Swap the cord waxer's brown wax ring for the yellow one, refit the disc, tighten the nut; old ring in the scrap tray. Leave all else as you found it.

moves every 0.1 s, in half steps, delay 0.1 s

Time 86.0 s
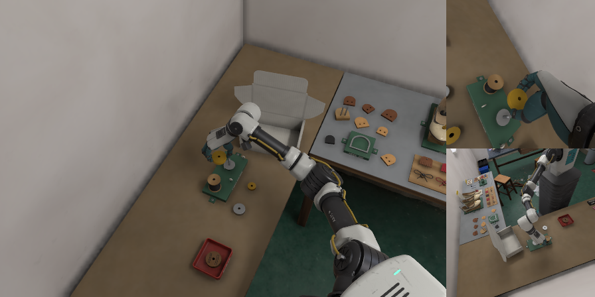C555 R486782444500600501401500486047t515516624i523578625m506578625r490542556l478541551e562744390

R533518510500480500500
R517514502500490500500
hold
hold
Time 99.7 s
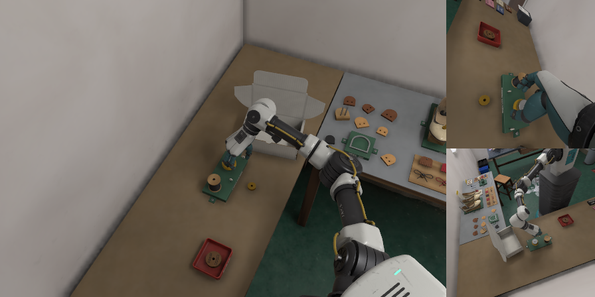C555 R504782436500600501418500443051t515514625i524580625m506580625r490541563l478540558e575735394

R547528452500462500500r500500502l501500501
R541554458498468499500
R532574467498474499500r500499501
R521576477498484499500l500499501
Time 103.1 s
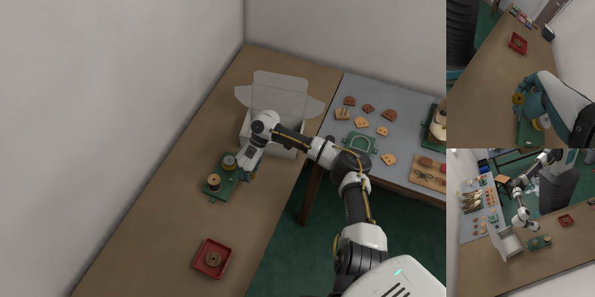C555 R511789429500600500434500425025t515526624i524566625m506565625r490540559l479540554e581732394

R450464546500536500500
R446484549500538500500r499501499l500501499
R447498547500538500500
R448508546500536500500
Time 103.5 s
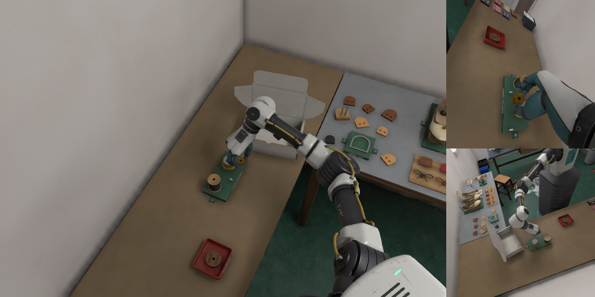C555 R502781438500600500418500442025t515526624i524566625m506565625r490541557l478541552e571736393

R458516535501528498500r500501499l500501499
R470526523503520499500
R486524511503510499500
hold
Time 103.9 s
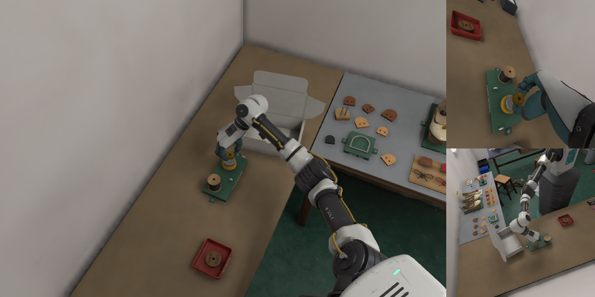C555 R494784446500600499408500460025t515526624i524566625m506565625r490542556l478542551e556740391

hold
R503496495
hold
hold
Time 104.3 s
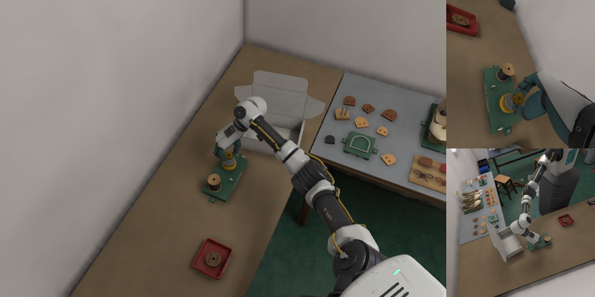C555 R493786447500600500408500461025t515526624i524566625m506565625r490542556l478542551e555741391

hold
R503496495
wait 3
R503498495
R502500496
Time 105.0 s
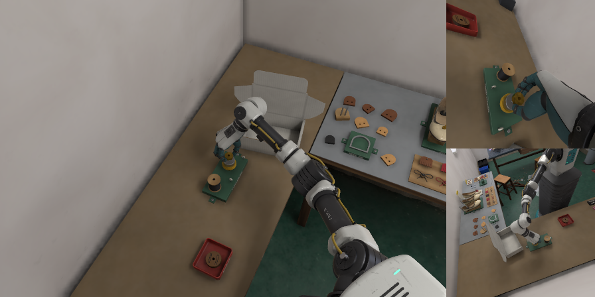C555 R493786447500600500408500461025t515526624i524566625m506565625r490542556l478542551e555741391

R502502496
R502504496
R503504495
R502504496
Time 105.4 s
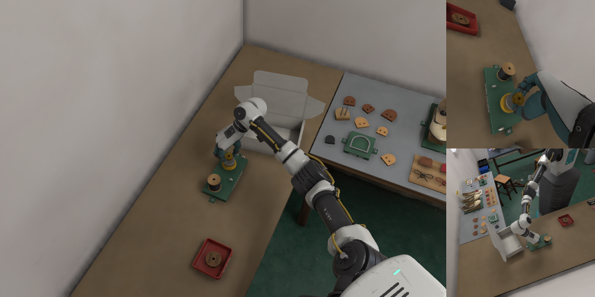C555 R493787447500600500408500461025t515526624i524566625m506565625r490542556l478542551e555741391

R502504496
R502504496
R503502495
hold
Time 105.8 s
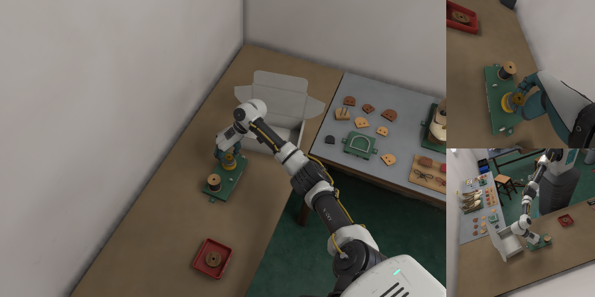C555 R493789447500600500408500461025t515526624i524566625m506565625r490542556l478542551e554742390

R503496495
hold
hold
R504496496500514500500
R506498496500532500500
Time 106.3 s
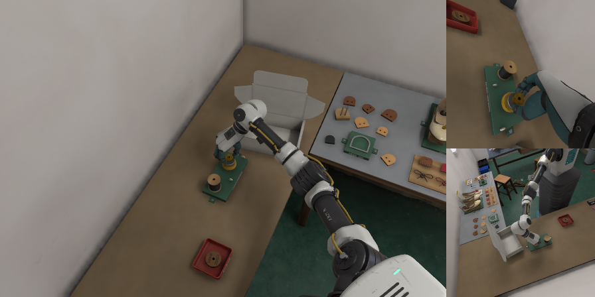C555 R493789447500600500408500461025t515526624i524565625m506565625r490542556l478542551e554742390

R506498496500552500500
R505498498500568500500
R505498498500576500500
R505498498500578500500
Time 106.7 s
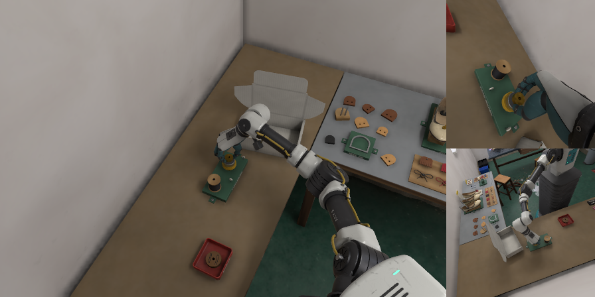C555 R493789447500600500401500490024t514527624i524566625m506566625r490542556l478542551e569743391

R505498498500578500500
R504498497500576500500
R504498497500578500500
R504498497500580500500
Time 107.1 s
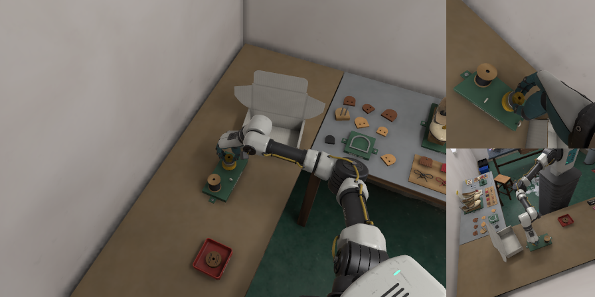C555 R493789447500600500408500540024t515527624i524566625m506566625r490542556l478542551e581739391

R504498497500584500500
R504500497500596500500
R502500496501608498500
R502498496499618497500
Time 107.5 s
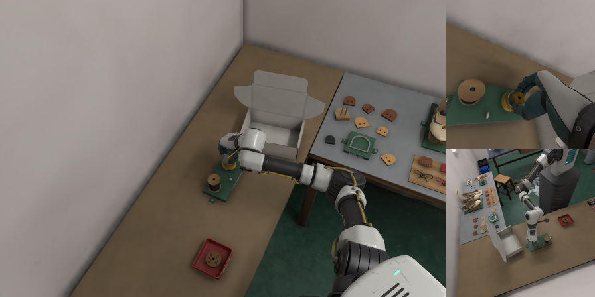C555 R493789447499600500443500582024t516527624i524566625m506566625r490542556l478542551e578750386

R502498496499620497500
R502498496499620497500
R500498496499618497500
R500498496499612497500
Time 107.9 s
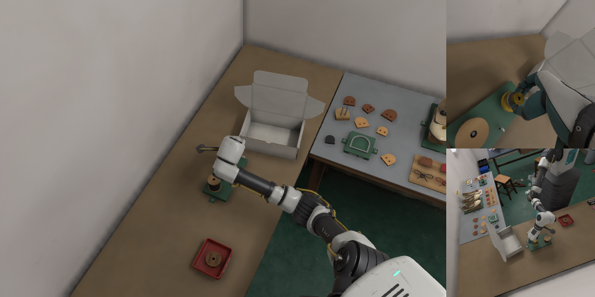C555 R493790447499600500517501599024t516526624i524566625m506565625r490542556l478542551e552764375

R500498496499608497500
R500496496499596497500
R500496496499582497500
R500496496501564498500
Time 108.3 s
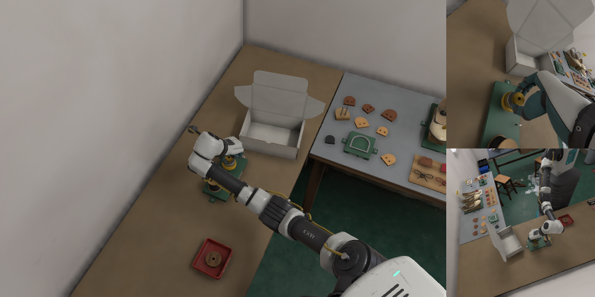C555 R493790447499600500577501564024t515526624i524565625m506565625r490542556l478542551e528756371

R501496494501544498500
R501496494500526500500
hold
hold
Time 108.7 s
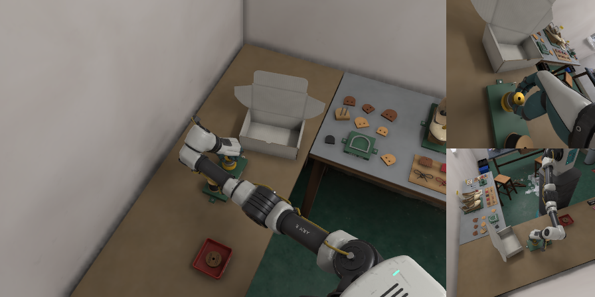C555 R493790447500600500594500534024t515526624i524565625m506565625r490542556l478542551e517744372

R502496496500500500500
hold
hold
R500496496500494500500t502510498i499495499m500496499r500501500
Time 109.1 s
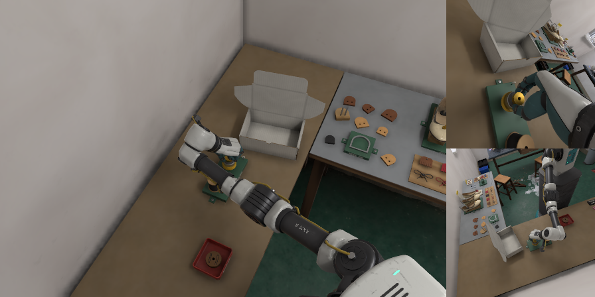C555 R493790447500600500595500533024t515526624i524565625m506565625r490542556l478542551e517743372

R502494496500486500500t501503500i500498500m500498500r500501500
R502494496500466500500t500499500i500501500m500501500r500499500
R502496496502448501500t499496500i500503500m500503500r500499500
R502496496502428501500t499495499i500505499m500505499
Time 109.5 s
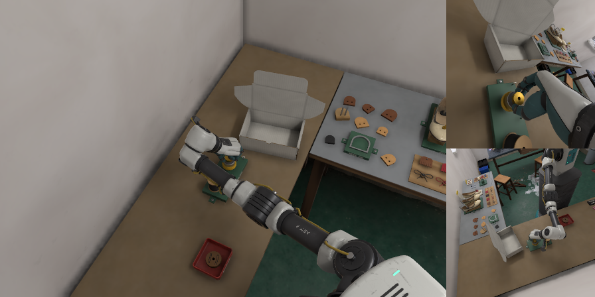C555 R493789447500600500591500542026t516525625i524567626m506566626r490543556l478542551e519747372

R504496497502414501500t499495500i499505500m500506500r500499504l500498503
R504496500500404500500t500498500m500505500l501497505
R504498500499392502500m500503500r500499507l500499503
R503496499499384502500m500501500l501499505
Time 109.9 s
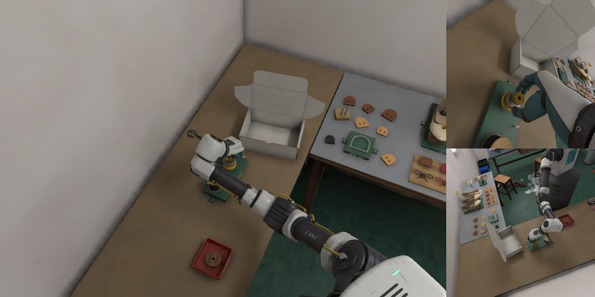C555 R493790447500600500556500583037t514520624i524572625m506572625r490541559l478540553e536762371

R503496499502378501500r500500504
R501494498502376501500m500499500r500500502l501499504
R502494496499376502500r500500502
R502494496499378502500r500500502
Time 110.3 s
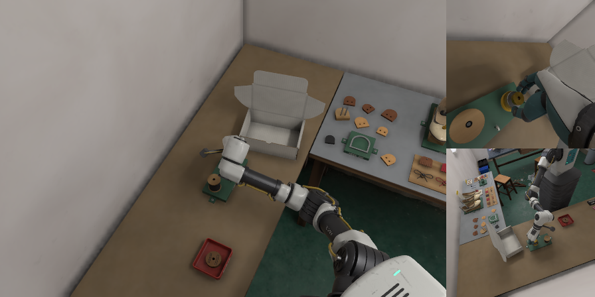C555 R494790447501600501480500598037t515521624i523573626m506573625r490541564l479539558e565761380

R501492498498394504500l500500501
R500492500500412504500
R499492502501424503500
R501496503499426502500
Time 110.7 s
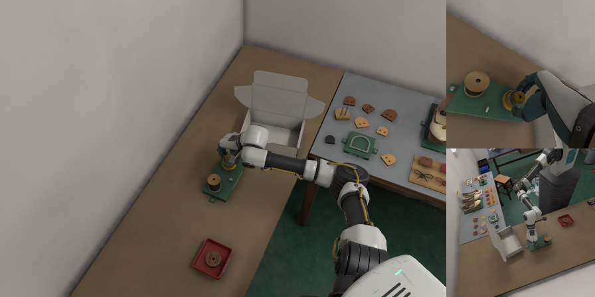C555 R493790446501600500420500560037t515521624i523573626m506573625r490541566l479539560e582742390

R499494502499426502500
R500496500499424502500
R499494497502422501500
R499496497502422501500
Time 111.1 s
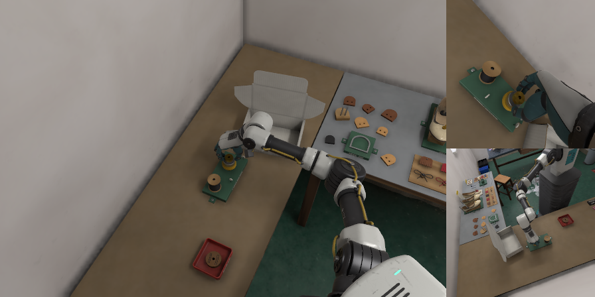C555 R494790447500600500401500515037t515521624i523573626m506573625r490541566l479539560e577741391

R498496495502428501500
R499496493500444500500
R499494493500462500500
hold
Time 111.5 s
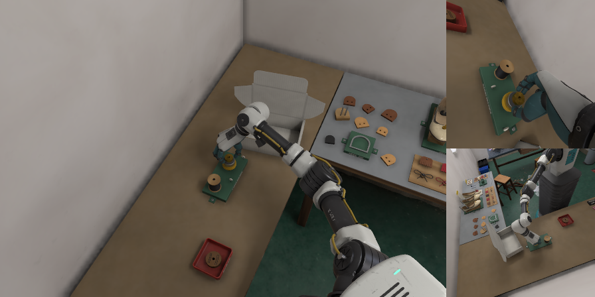C555 R493790447499600500405499469037t515521624i523573626m506573625r490541566l479539560e559743390

hold
hold
hold
Rt500503500i500496500m500497500
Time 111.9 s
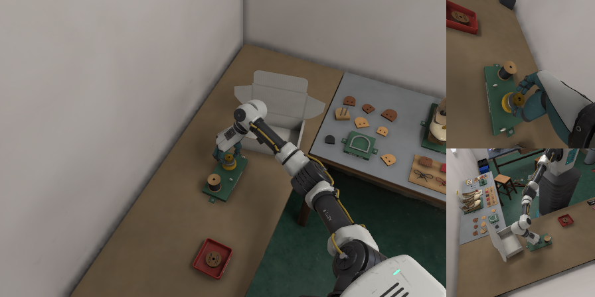C555 R493789447500600500408500462037t515521624i523573626m506573625r490541566l479539560e555742390

R502496496500504500500t500510500i500495500m500490500
R502496496500508500500t500507500i500494500m500495500
R504496497501514498500t500501500i500494500m500495500
R504496497502524501500t500501500i500497500m500499500
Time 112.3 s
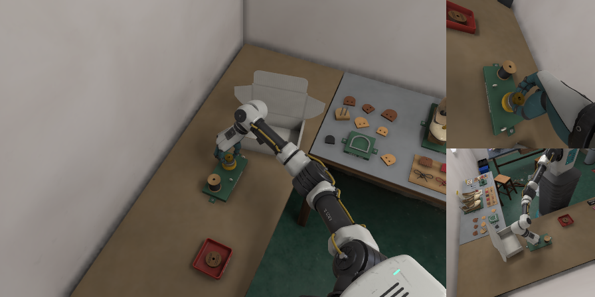C555 R493789447500600500406500465027t515525625i524568626m506567626r490541566l479539560e556742390

R504496497502536501500t501507499i500498499m500496499r500500499l500500499
R507496499500554500500t502513497i499497498m500495498r500500497l500500497
R505498498500568500500t502516496i499494498m500492497l501500497
R505498498500578500500t502514496i499493498r500500497
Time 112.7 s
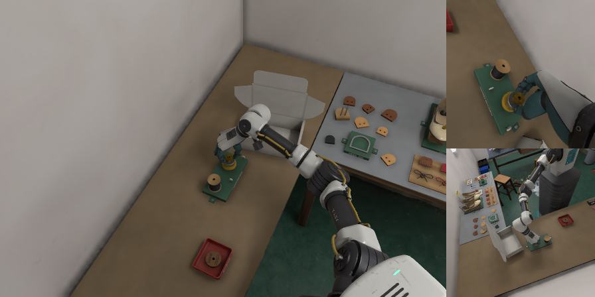C555 R493789447500600500400500492025t515527624i524568625m506567626r490541564l479539558e567743391

R504496497500578500500i499491498r500500497l501501497
R504496497500578500500t501512497m499491497
R502496496500576500500r500500497
R502496496500582500500i498492498r500500497l500500498
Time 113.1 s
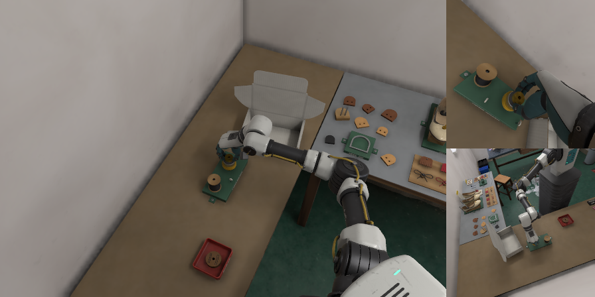C555 R493790447500600500409500541024t515528624i524568625m506567626r490541561l479540555e581739391

R501498498500590500500
R503496499500600500500r500501497l500500498
R503496499500610500500
R503496499501618498500
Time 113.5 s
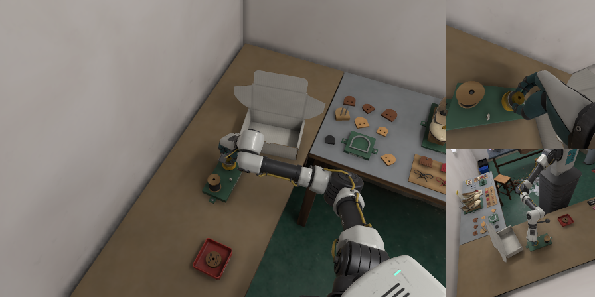C555 R493789447499600500449500586025t516527624i524568625m506566625r490541558l479540553e578749387

R501496498501624498500t499509498i499494499m500495498r499501499l500501499
R501496498499624497500t499511497
R502496496499622497500t499513496r499501499
R502496496500618496500t501515496i499494499m500494498r500501499l500501499
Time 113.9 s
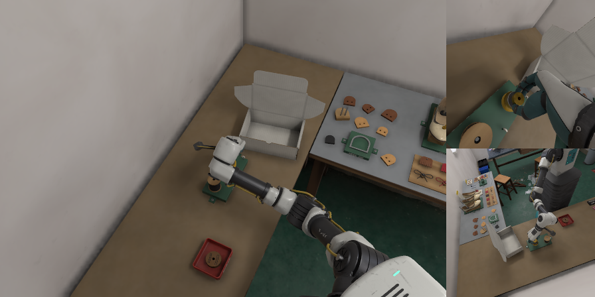C555 R493790447499600499528501596025t515526624i524567625m506565625r490542557l478541551e552764375

R502496496502604496500
R502494496501590498500i499494498
R504494497501576498500
R504494497500564500500
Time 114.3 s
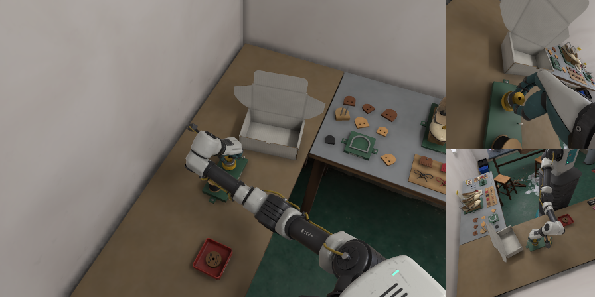C555 R493790447499600500582500557025t514527624i524567625m506566625r490543556l478542551e527756371

R502494496500546500500
R502494496500526500500
hold
hold
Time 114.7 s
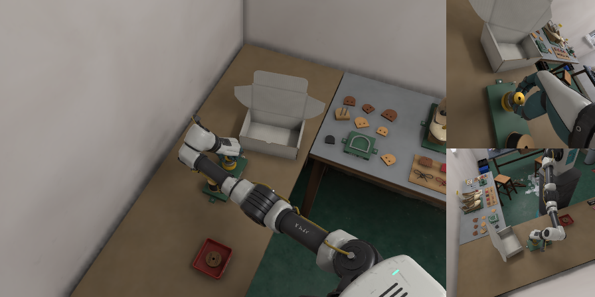C555 R493790447500600500594500533025t514527624i524567625m506566626r490543556l478542551e517743372

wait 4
R504492497
hold
hold
R504494497502496501500t502512497
R504494497502486501500t501506499i500497500m500497499
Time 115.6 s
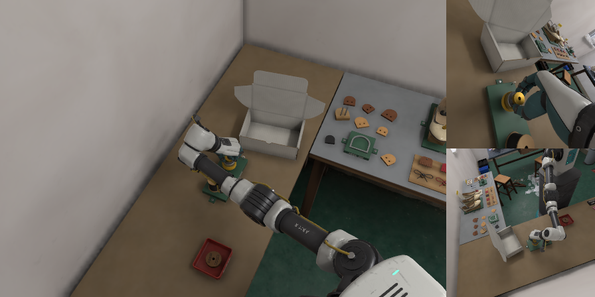C555 R493790447500600500594500533025t514527624i524567625m506566626r490543556l478542551e516742372

R504494496500466500500t500499500i500501500m500501500
R504494497500448500500t500497500i500503500m500503500
R504494497500430500500t499496500i500505500m500505500
R504496497500416500500t500495500i500505500m500507500r500498502l500499501
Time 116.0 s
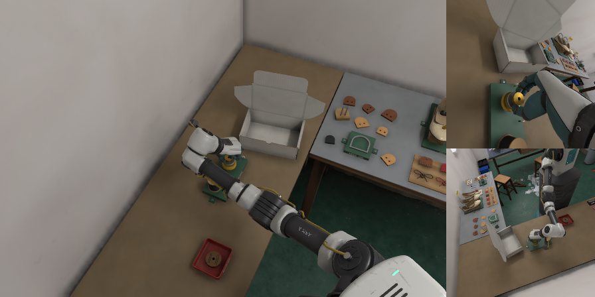C555 R493789447500600500583500555029t515524624i524569625m506568626r490543556l478542551e523751371

R504498497500402500500i500503500m500505500r500498506l501498505
R504498497502392501500t501498500m500502500r500500505l500499504
R503496499502384501500r500499504l500499503
R503496499500376500500r500500502l501498503
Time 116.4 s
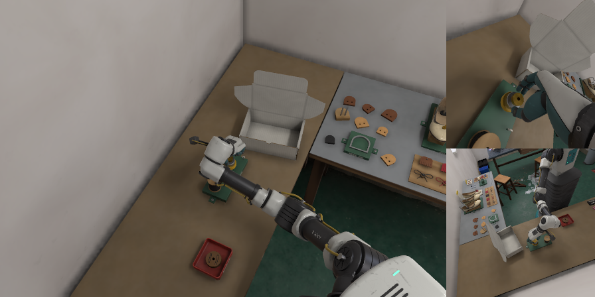C555 R494789447500600501532499595038t515520624i524573625m506573626r490541561l478540555e543764373

R501496498499374502500r500500502l501498503
R502496496499376502500r500500502
R500494496499378502500r500500502l500500502
R499492497499396502500r500500502
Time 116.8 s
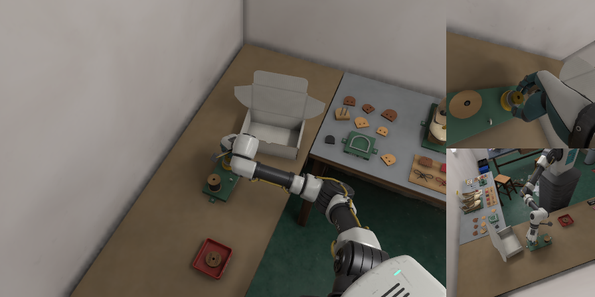C555 R494790447501600501451500587038t515520624i524573625m506573626r490541563l479538558e572756383

R498492499498412504500r500500502
R500494500498422504500l500501501
R501496503499426502500
R501494503499426502500
